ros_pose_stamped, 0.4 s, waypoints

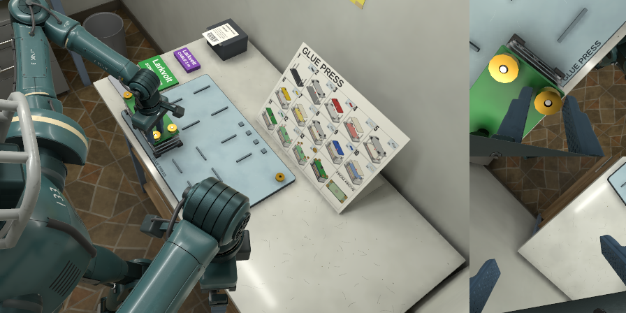R 404 -103 436, 0 0 -100, 0 100 0, 110. L 252 409 107, 0 0 -100, -55 -83 0, 35. Base. Camera 394 -297 1054, 7 54 -84, 100 -8 4
right_pose: {position: {x: 0.4041, y: -0.1026, z: 0.4365}, orientation: {x: 0.001, y: 1.000, z: 0.000, w: 0.000}}
right_gripper: {position: 0.1100}
left_pose: {position: {x: 0.2520, y: 0.4088, z: 0.1069}, orientation: {x: 0.958, y: -0.288, z: 0.001, w: 0.001}}
left_gripper: {position: 0.0345}
base: {forward: 0.0000, left: 0.0000, turn_left: 0.000}

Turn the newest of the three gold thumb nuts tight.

left_pose: {position: {x: 0.2525, y: 0.4085, z: 0.1070}, orientation: {x: 0.984, y: 0.178, z: 0.002, w: 0.001}}
base: {forward: -0.0001, left: 0.0000, turn_left: 0.000}
